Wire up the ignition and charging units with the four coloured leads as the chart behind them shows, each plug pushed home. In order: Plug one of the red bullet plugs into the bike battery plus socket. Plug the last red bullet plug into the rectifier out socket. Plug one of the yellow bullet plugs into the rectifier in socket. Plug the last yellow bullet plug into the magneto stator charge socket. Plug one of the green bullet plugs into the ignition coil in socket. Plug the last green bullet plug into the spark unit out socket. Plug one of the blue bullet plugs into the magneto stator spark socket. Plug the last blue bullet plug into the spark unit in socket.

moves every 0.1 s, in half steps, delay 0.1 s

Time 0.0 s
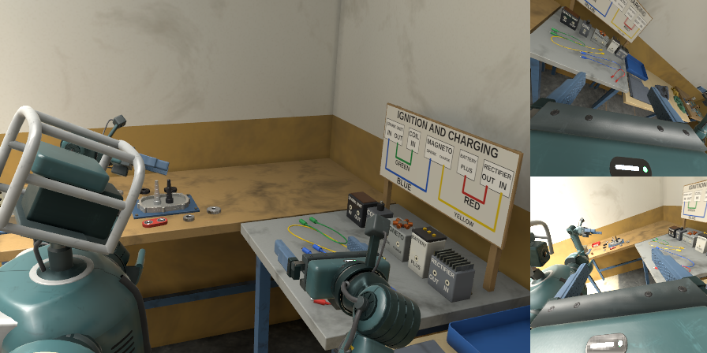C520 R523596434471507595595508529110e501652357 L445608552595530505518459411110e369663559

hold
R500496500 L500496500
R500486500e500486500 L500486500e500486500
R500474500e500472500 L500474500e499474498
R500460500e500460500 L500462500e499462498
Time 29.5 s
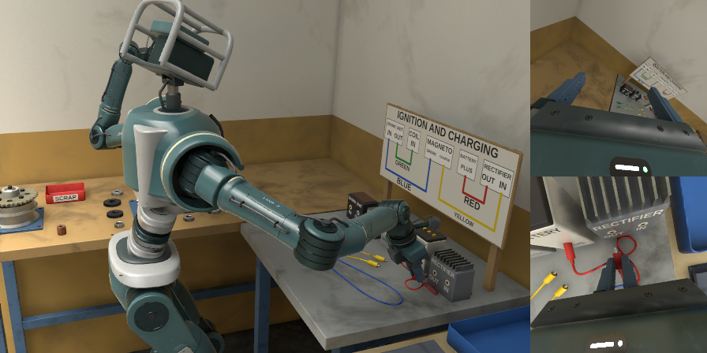C520 R603676548543589516534501406012e530620482 L446570689592530527538459417110e370625678

R520496507494500516500
R516498506495500512500
R516500506498500507500
R518500508
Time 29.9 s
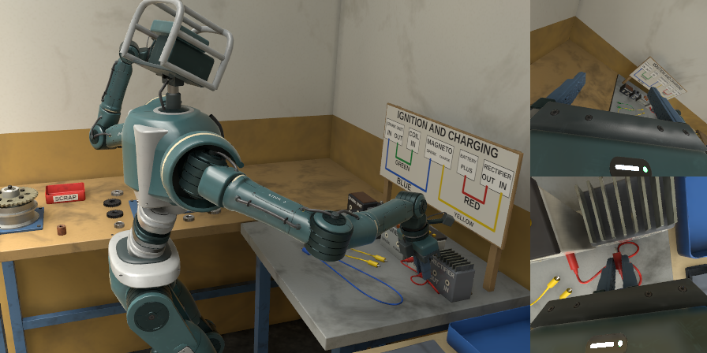C520 R608675549531594512534500406012e536619491 L446570689592530527538459417110e370625678

R522500507
R525500508
R525500508
R527500509
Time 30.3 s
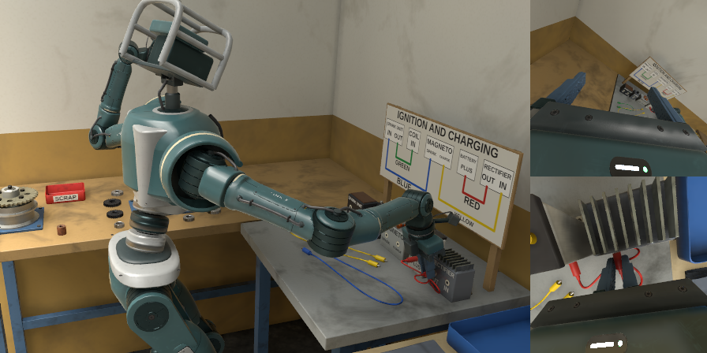C520 R611675550529595511535500406012e538619495 L445570688592529527538459417110e370625678

R522500507
R520500507
R514500505
R507500502
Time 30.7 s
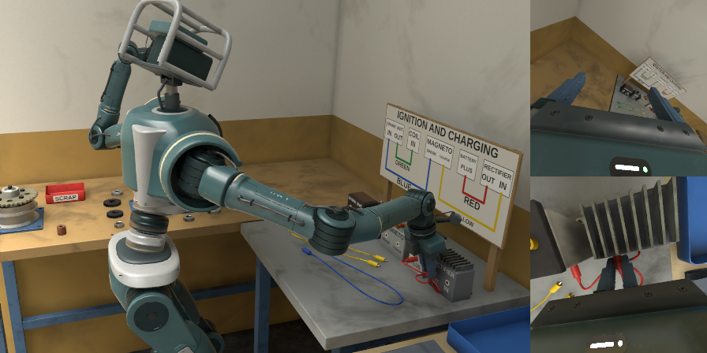C520 R611675550528596510535500406012e539619497 L445570688592529527538459417110e370625678

R504500501
hold
hold
R505498503501500498521
hold
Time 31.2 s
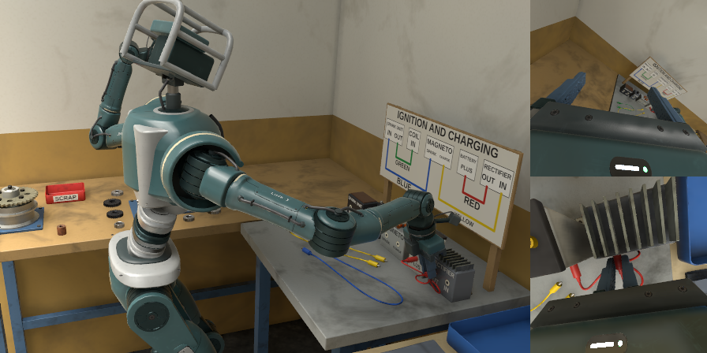C520 R611675550529595511535500406012e538619495 L445570689592530527538459417110e370625678

hold
R498498501
R491488498
R484476500499502498500
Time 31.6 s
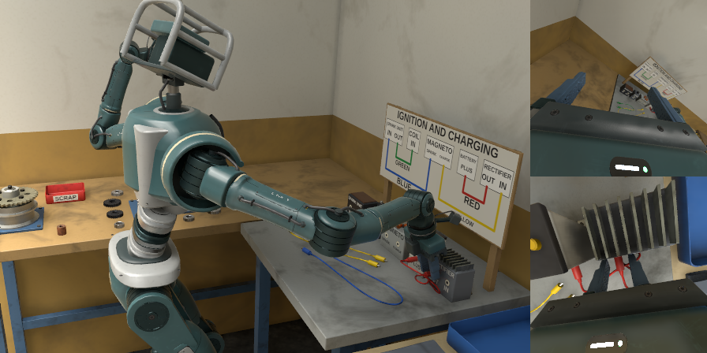C520 R612675551530595511535500406033e538619495 L446570689592530527538459417110e370625678

R469462506499506498500
R453454518501512498500
R440452532501522496500
R435460544502530493500
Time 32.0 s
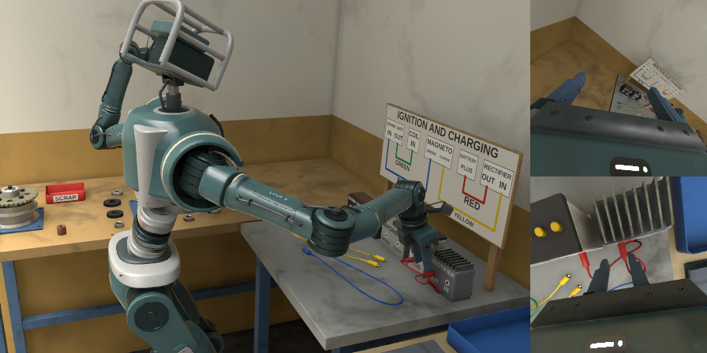C520 R607669552531594510532500405033e537617491 L446570689592530527538459417110e370625678

R430470557502534491500
R428480564502536491500
R425490569500536492500
R429498568500538492500
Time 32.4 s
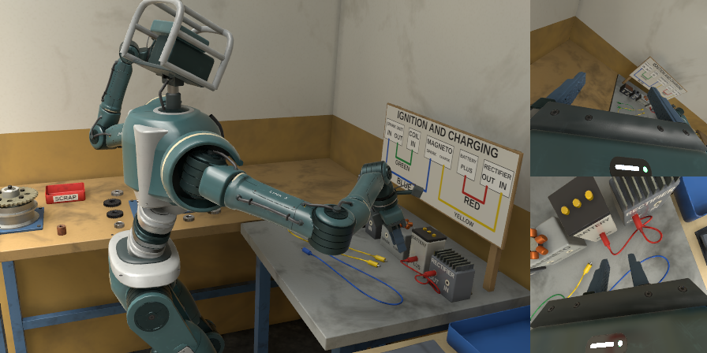C520 R591661563539592503508500400033e538617493 L446570689592530527538459417110e370625678

R435506566497538490500
R440512563497536490500
R451520552498536492500e517512574
R462526539498536492500e515498564
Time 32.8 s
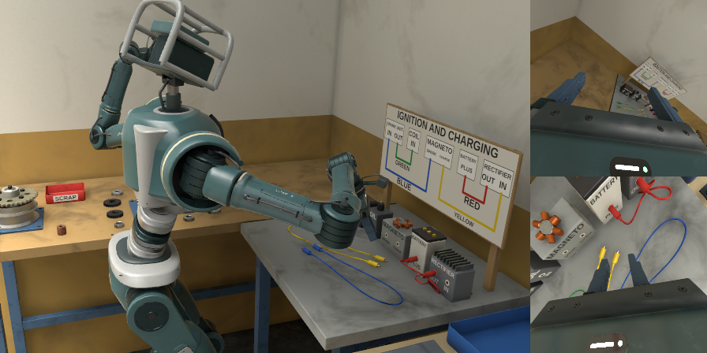C520 R578661575545589493484500401033e542620507 L446570689592530527538459417110e370625678

R479526524498532492500e513484550
R491522513498524494500e509484535
R499516504499514496500e505490517
R504512499499506498500
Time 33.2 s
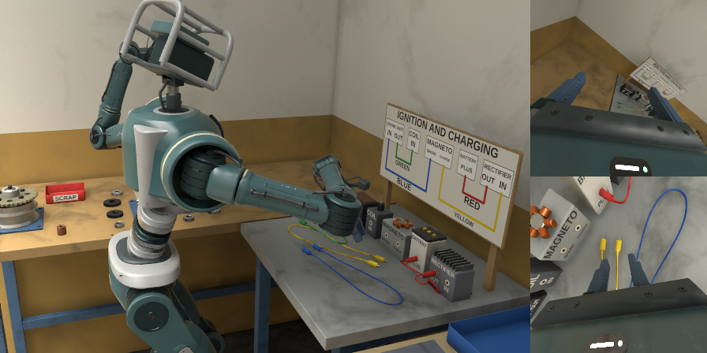C520 R572666583547586480460500408033e545619518 L446570689592530527538459417110e370625678

R504506499500502500500
hold
hold
hold
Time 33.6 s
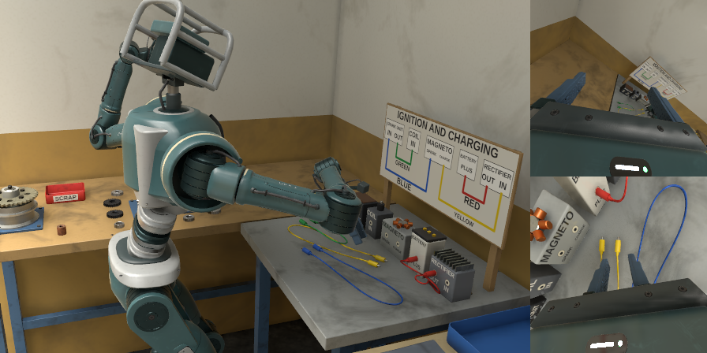C520 R572668583547585478457500410033e545619519 L446570689592530527538459417110e370625678

R513522495
R528542489501498502500
R537558484
R538558486
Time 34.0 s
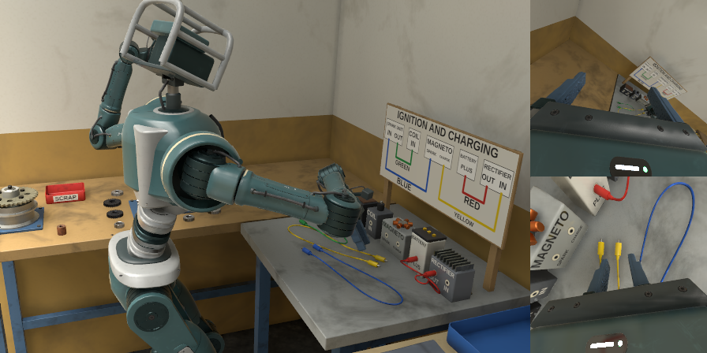C520 R576673581546586478458500409033e545620519 L446570689592530527538459417110e370625678

R528552489
R517536494
R509524496
R505514497
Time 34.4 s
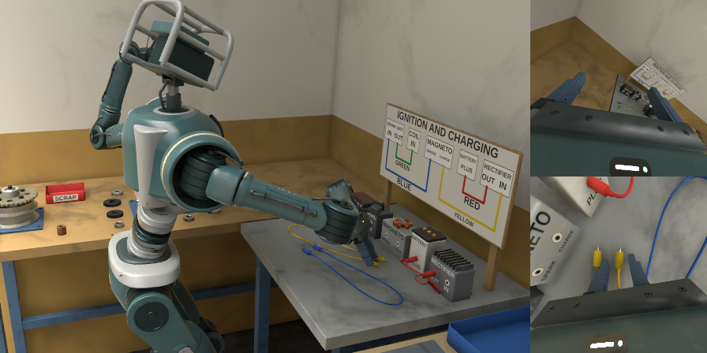C520 R581683579546586478458500409033e543624518 L446570689592530527538459417110e370625678

R502506499
hold
hold
R500502500500498500467
hold
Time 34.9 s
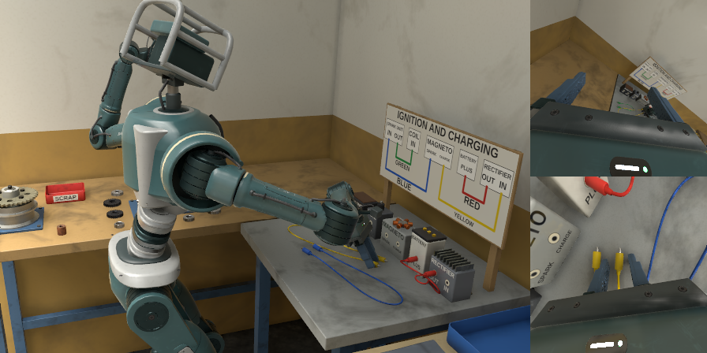C520 R581684579546586479458500409033e543625518 L446570689592530527538459417110e370625678

R500502500500500500500
hold
hold
hold
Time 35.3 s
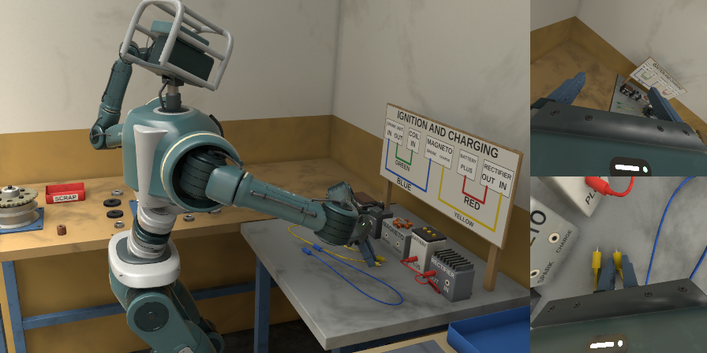C520 R581684579547586479459500409013e543625517 L446570689592530527538459417110e370625678

R499492498
R501474496
R505450486500494500500
R508432473500482500500
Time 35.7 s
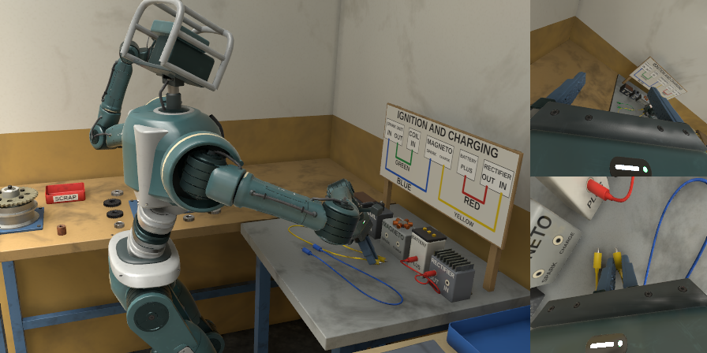C520 R581681579547586479459500409013e543624517 L446570689592530527538459417110e370625678

R513432453500472500500
R518442435500466500500
R525460419500464500500
R527476412500466500500
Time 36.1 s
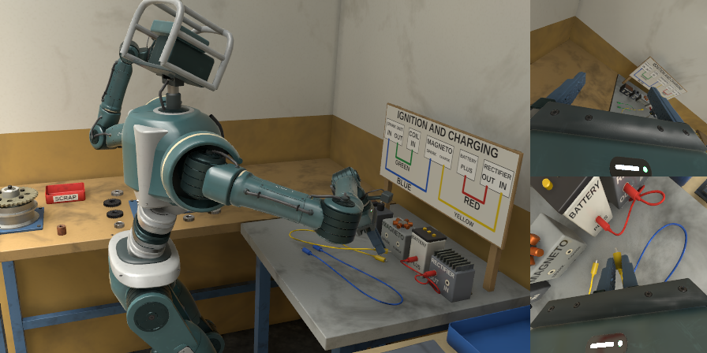C520 R585668568550586489479500402012e542616503 L446570689592530527538459417110e370625678

R530494410500468500500
R532506409500468500500e445482409
R535520410500466500500e448484425
R538528416500466500500e451490438
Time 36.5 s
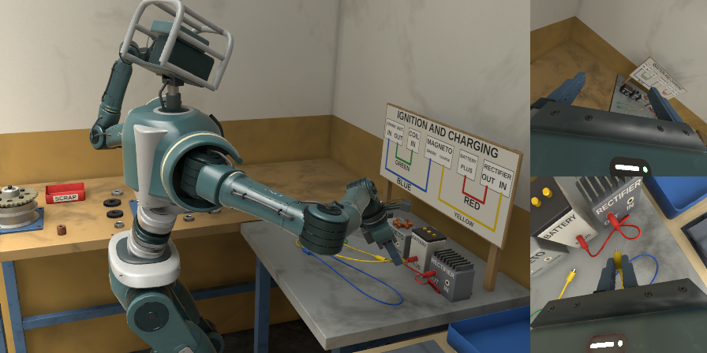C520 R591667549551586501503500400012e532612482 L446570689592530527538459417110e370625678

R542532429500466500500e462494456
R542530448500466500500
R541524467499470498500
R536514487499478498500
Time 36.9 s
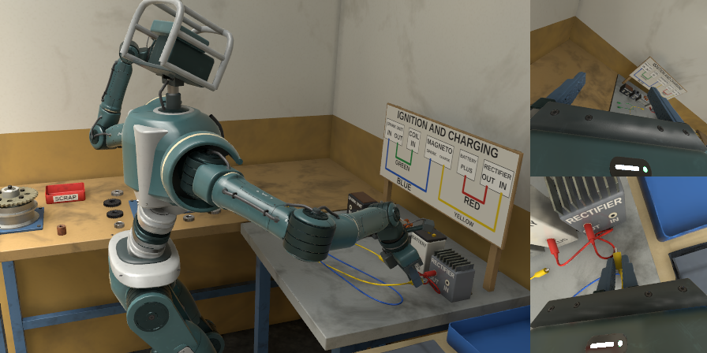C520 R600673535549586514527500404012e524610473 L446570689592530527538459417110e370625678

R529506499500486500500
R520502505
R511500503
R505500503
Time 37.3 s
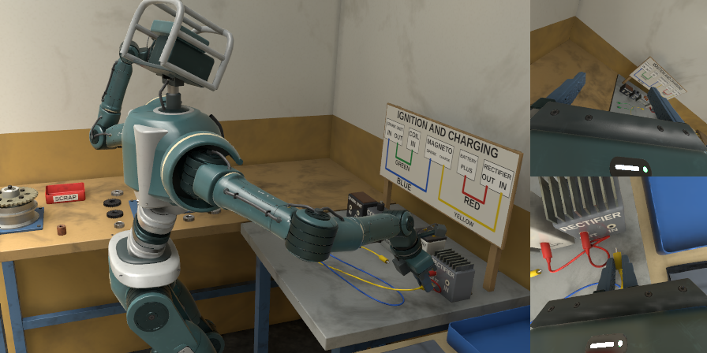C520 R605675535548586518535500406012e526611474 L446570689592530527538459417110e370625678

R502500501
hold
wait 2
R509500504
R518498508
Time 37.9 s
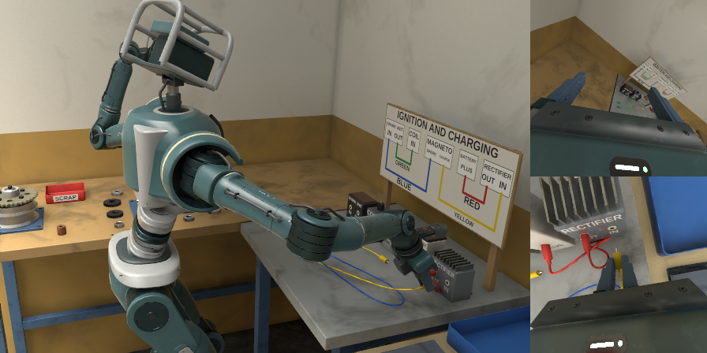C520 R606675535548586518535500406012e526611474 L446570689592530527538459417110e370625678

R523498510501500502500
R523498509499500502500
R522498507
R520498507
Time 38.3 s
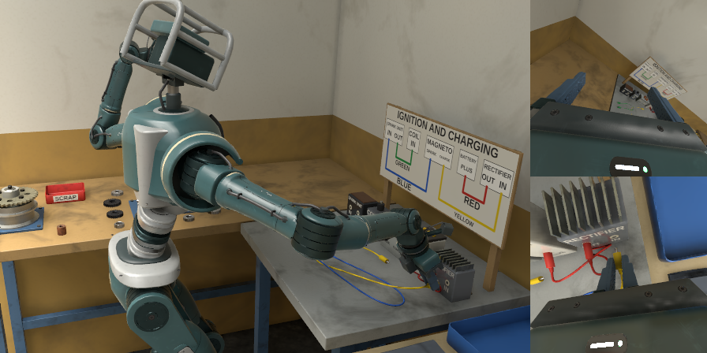C520 R610675537547587517535500406012e529612478 L446570689592530527538459417110e370625678

R518498508
R518500508
R522500507
R523500509
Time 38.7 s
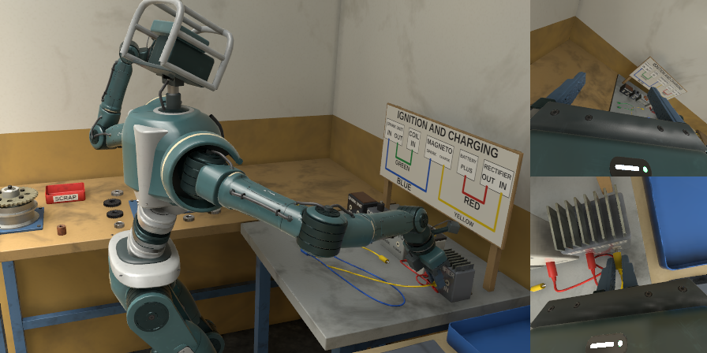C520 R613674538547587517535500406012e531612481 L446570689592530527538459417110e370625678

R523500509
R523500509
R520500507
hold
